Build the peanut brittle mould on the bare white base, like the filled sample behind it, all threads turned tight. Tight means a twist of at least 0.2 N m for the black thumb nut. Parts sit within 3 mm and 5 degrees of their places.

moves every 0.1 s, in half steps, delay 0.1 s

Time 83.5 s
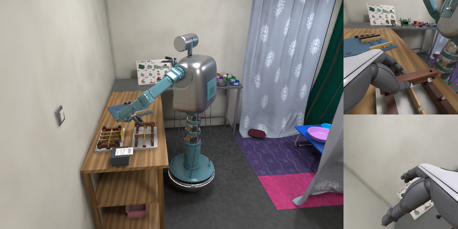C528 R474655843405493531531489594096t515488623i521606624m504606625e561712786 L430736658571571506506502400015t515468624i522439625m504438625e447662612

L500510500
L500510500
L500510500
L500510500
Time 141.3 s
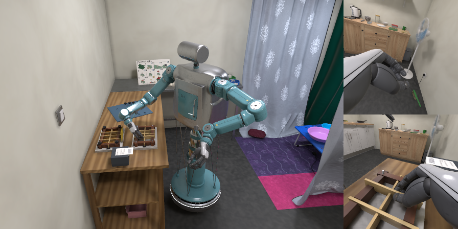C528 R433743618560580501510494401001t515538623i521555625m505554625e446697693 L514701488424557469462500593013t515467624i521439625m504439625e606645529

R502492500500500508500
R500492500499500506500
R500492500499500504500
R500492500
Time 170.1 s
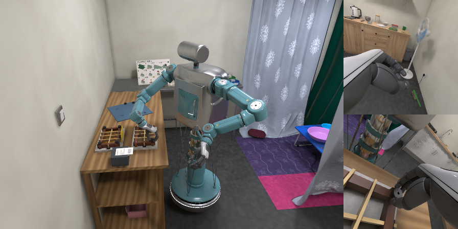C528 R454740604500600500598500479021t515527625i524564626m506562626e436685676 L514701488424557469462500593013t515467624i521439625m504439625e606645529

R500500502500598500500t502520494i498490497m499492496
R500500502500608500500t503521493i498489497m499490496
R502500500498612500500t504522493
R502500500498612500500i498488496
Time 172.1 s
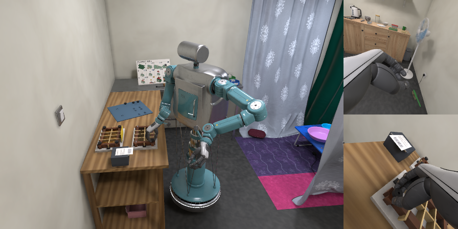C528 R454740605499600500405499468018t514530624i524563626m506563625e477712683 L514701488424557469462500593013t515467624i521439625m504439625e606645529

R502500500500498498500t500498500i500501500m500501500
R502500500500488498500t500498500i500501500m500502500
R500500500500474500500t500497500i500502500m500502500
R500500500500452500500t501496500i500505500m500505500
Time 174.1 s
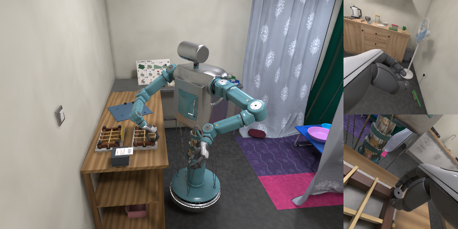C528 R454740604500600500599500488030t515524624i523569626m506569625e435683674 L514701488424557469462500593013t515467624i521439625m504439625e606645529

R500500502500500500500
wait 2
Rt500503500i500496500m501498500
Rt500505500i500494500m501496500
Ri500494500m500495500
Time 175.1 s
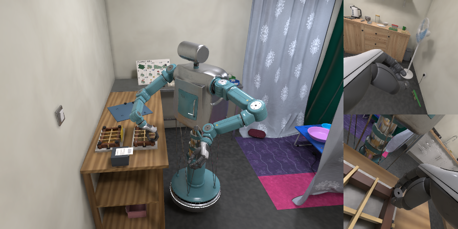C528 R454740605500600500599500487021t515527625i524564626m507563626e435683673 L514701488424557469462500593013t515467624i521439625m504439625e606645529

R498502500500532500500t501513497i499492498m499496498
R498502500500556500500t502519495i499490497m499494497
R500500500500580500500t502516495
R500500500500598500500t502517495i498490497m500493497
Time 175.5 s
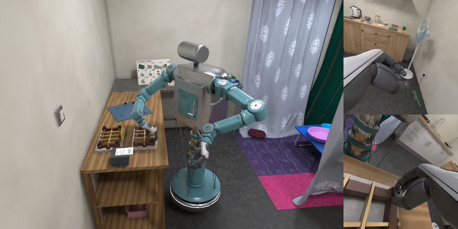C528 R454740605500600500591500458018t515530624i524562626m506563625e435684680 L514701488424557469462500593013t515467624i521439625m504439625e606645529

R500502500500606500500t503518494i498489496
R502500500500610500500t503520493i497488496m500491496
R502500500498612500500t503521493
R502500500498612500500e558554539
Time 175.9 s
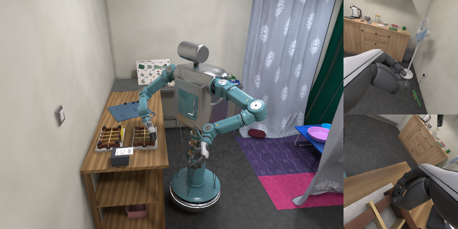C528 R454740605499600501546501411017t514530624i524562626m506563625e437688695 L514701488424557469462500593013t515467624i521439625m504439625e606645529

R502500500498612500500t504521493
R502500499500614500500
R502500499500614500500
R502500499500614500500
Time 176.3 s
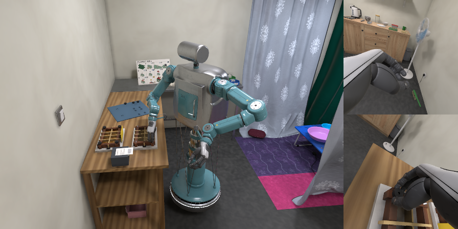C528 R454740605500600500460500408017t514530624i524562626m506563625e451700700 L514701488424557469462500593013t515467624i521439625m504439625e606645529

R502500499502610500500
R502500499502594500500
R502500499502574500500e556518440
R504500499502542500500
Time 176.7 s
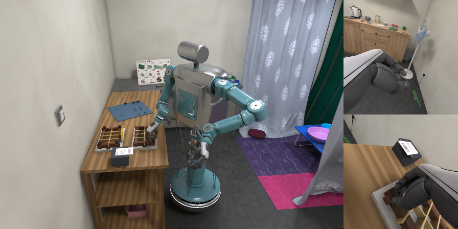C528 R454740605500600499410500457017t514530624i524562626m506563625e471711688 L514701488424557469462500593013t515467624i521439625m504439625e606645529

R502500499502516500500
hold
hold
Rt502511497i499494498m500495498
Rt500499500i500499500m500499500
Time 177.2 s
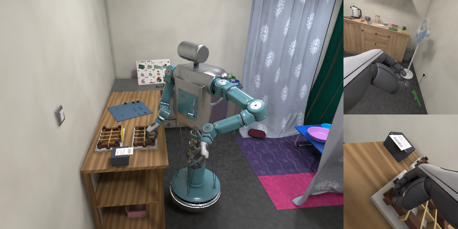C528 R454740605500600499405499469017t514530624i524562626m506563625e474712683 L514701488424557469462500593013t515467624i521439625m504439625e606645529

R502500499500498500500i500501500m500501500
R502500499500494500500t500498500i500502500m500502500
R502500500500480498500t500499500i500502500m500502500
R502500500500464498500t500498500i500503500m500502500
R500500500500436500500t501497500i500505500m500504500
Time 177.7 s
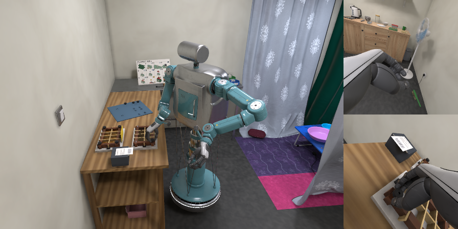C528 R455740605500600500407500463022t514528624i524565626m506566625e473711685 L514701488424557469462500593013t515467624i521439625m504439625e606645529

R500502500500412500500t501497500m500505499
R500502502500398500500m500504499e407452565
R498500501500392500500m500501500
R498500501500390500500
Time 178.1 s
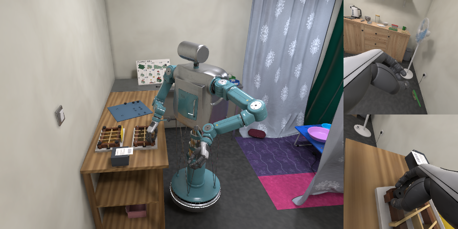C528 R455740604500600500441500419030t515525624i524569626m506570625e460706696 L514701488424557469462500593013t515467624i521439625m504439625e606645529

R498500501500390498500i500500499
R498500501500390498500
R496498501500392498500
R496498499500392498500
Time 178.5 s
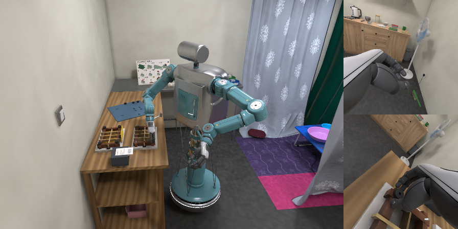C528 R455740605499600501506501400030t515525624i524569625m506570625e441691699 L514701488424557469462500593013t515467624i521439625m504439625e606645529

R497498497500390498500e472474431
R499500498500388498500
R500500498499392498500
R500498498499408498500
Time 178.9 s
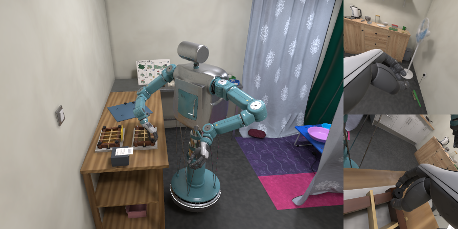C528 R454740605499600501580501441030t515525624i524570625m506570625e434685687 L514701488424557469462500593013t515467624i521439625m504439625e606645529

R500498498500430500500
R500498500502460500500
R500500500502484500500
hold
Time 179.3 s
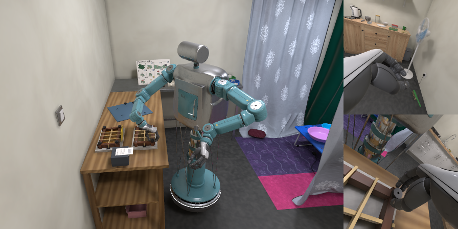C528 R454740604500600500599500488030t515525624i524570625m506570625e435682673 L514701488424557469462500593013t515467624i521439625m504439625e606645529

hold
hold
Rt500504500i500496500m500496500
R498500501
R498500501498502500500m500496500
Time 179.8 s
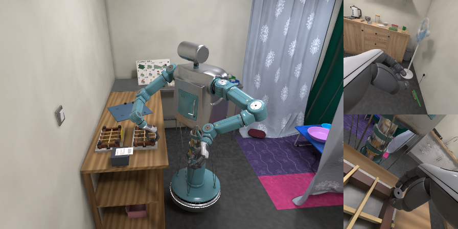C528 R454740604500600500599500489027t515526624i524568625m506568625e435682672 L514701488424557469462500593013t515467624i521439625m504439625e606645529

Rt500504500i500496500m500495500
R502500500500504500500i500496500
R500500500500508500500t500501500m500495500
R500500500500518500500t501504499i500499500m500499499
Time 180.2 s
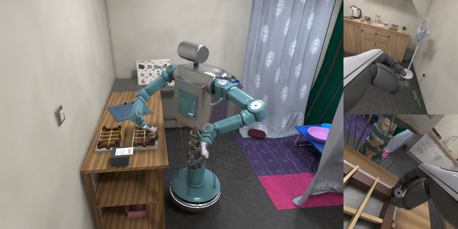C528 R454740605500600500599500487020t515528624i524564625m506564625e435682673 L514701488424557469462500593013t515467624i521439625m504439625e606645529

R500500500500532500500t502513497i499496499m500496498
R500500500500556500500t502521493i498492497m500492496
R500500502500580500500t503522493i498491497m500491496
R501500502500598500500t502522493i498489497m499489496
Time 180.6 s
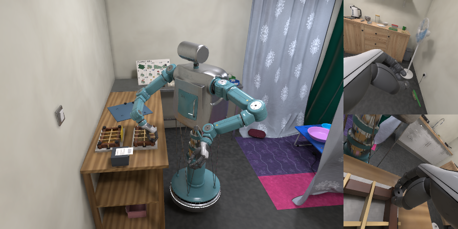C528 R454740605500600500591500458018t515531624i524564625m507563625e434684680 L514701488424557469462500593013t515467624i521439625m504439625e606645529

R502500500500608500500t503521493
R502500500500608500500
R502500500498608500500
R502502500498608500500
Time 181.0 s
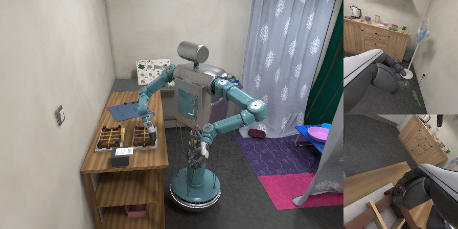C528 R454740605500600501538501407017t515531624i524563625m506563625e437687696 L514701488424557469462500593013t515467624i521439625m504439625e606645529

R502502499500610500500
R502500499500612500500
R502500499500614500500
R502502499500614500500
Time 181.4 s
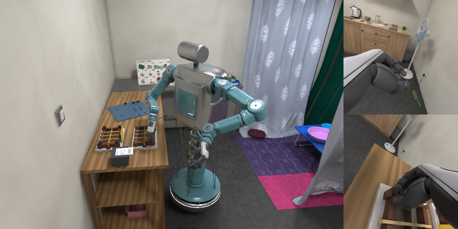C528 R454740605500600500462500407017t515531624i524563625m506563625e449698700 L514701488424557469462500593013t515467624i521439625m504439625e606645529

R502500499500612500500
R502500499502598500500
R502500499502576500500e559522436
R502500499502544500500
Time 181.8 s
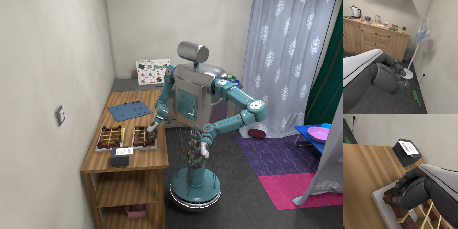C528 R455740605500600499410500456017t514531624i524563625m506563625e468710689 L514701488424557469462500593013t515467624i521439625m504439625e606645529

R502500499502518500500
hold
hold
hold
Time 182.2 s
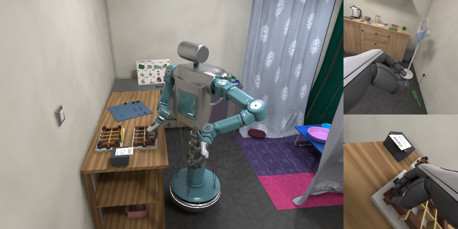C528 R455740605500600500405500469017t515531624i524563625m506563625e472711684 L514701488424557469462500593013t515467624i521439625m504439625e606645529

R500500498t502517494i499492497m500492496
Rt501507498i500497499m500497499
R500500498500498500500t500499500i500501500m500501500
R500500498500494500500t500499500m500501500
R502500500500482500500t500498500i500502500m500502500
R500500500500466500500t500498500i500503500m500502500
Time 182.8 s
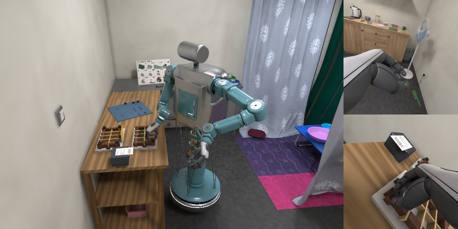C528 R455740605500600500406500466021t514529624i524565625m505564625e472711684 L514701488424557469462500593013t515467624i521439625m504439625e606645529

R500502500500436500500t501496500i500505500m500504500
R498502500500412500500m500505500
R498500501500398500500i500502500m501504500e407450565
R500498502500392500500m501501500
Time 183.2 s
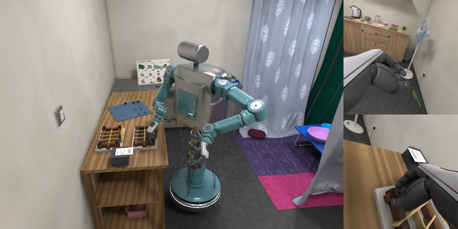C528 R455740604500600500433500425029t515525624i524569626m506569625e463707693 L514701488424557469462500593013t515467624i521439625m504439625e606645529

R499500504500390498500
R498500501500390498500
R496500501500390498500
R496500501500390498500
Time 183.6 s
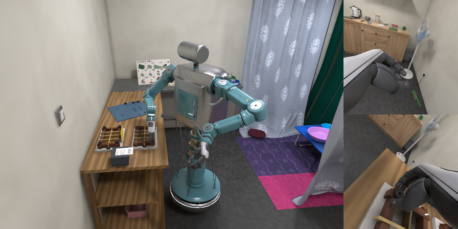C528 R455740605499600501496501400029t515525624i524569625m506569625e444694700 L514701488424557469462500593013t515467624i521439625m504439625e606645529

R496498499499390498500
R496498499499390498500
R499498498500390498500
R500500498500392500500
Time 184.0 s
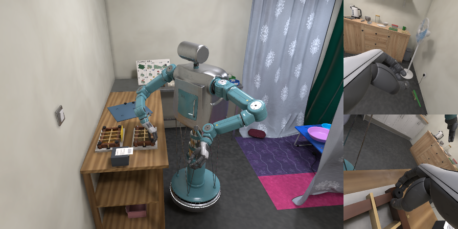C528 R454740605500600500574500433029t515525624i524569625m506569625e433684691 L514701488424557469462500593013t515467624i521439625m504439625e606645529

R500498498500408500500
R500498498500428500500
R500498500500460500500
hold
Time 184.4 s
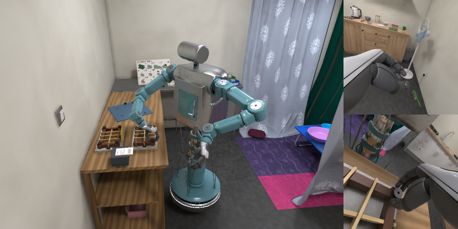C528 R454740604500600500598500482029t515525624i524569625m506569625e433681675 L514701488424557469462500593013t515467624i521439625m504439625e606645529

R500502500500498500500
hold
hold
Rt500505500i500495500m500495500
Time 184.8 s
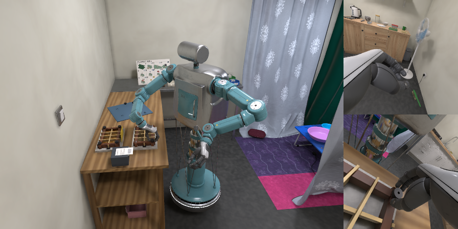C528 R454740605500600500599500489029t515525624i524569625m506569625e433681673 L514701488424557469462500593013t515467624i521439625m504439625e606645529

hold
Ri500494500m500495500
R500500500502502500500t500501500i500494500m500495500
R500500500500504500500t500499500i500499500m500495500
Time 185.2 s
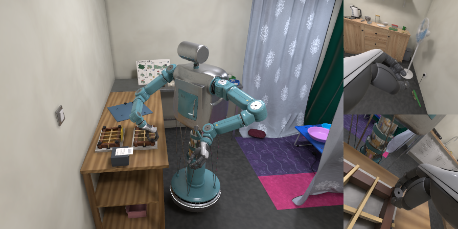C528 R454740604500600500599500488021t515528624i524565626m506564625e433681673 L514701488424557469462500593013t515467624i521439625m504439625e606645529

R500500500500508500500t500501500i500498500m500499500
R498500501500518500500t501510497i499495498m500497498
R500500502500532500500t502518495i498491497m499494496
R500500500500556500500t502516495
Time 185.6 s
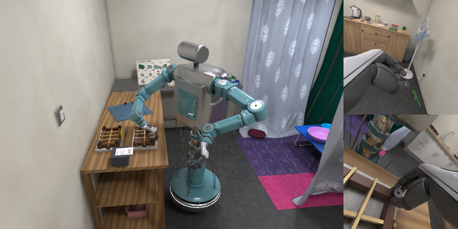C528 R454740604500600500598500482020t515528624i524564626m507563626e433681675 L514701488424557469462500593013t515467624i521439625m504439625e606645529

R500500500500580500500t502515496m499492497
R500500500500598500500t502516496i499491498
R500500500500606500500i499491497
R502500500500608500500t503518494i499490497m500492497
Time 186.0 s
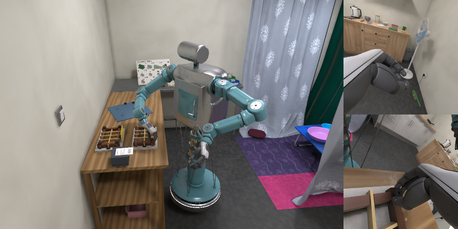C528 R454740605499600501570501428017t515530624i524563626m506562625e433683688 L514701488424557469462500593013t515467624i521439625m504439625e606645529

R502500500498608500500t503521493i498488496m500490496
R502500500498610500500
R502500500500612500500
R502500499500612500500
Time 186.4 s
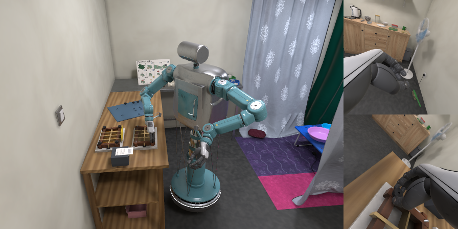C528 R454740605500600500500500400017t514530624i525562625m506562625e439689700 L514701488424557469462500593013t515467624i521439625m504439625e606645529

R502500499500614500500
R502500499500614500500
R502500499500612500500
R502500499502596500500
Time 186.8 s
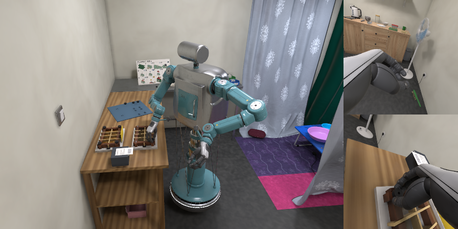C528 R454740605500600499429500430017t513530624i525562625m506562625e456704695 L514701488424557469462500593013t515467624i521439625m504439625e606645529

R502500499502576500500t505522493
R502500499502544500500
R502500499502518500500
hold
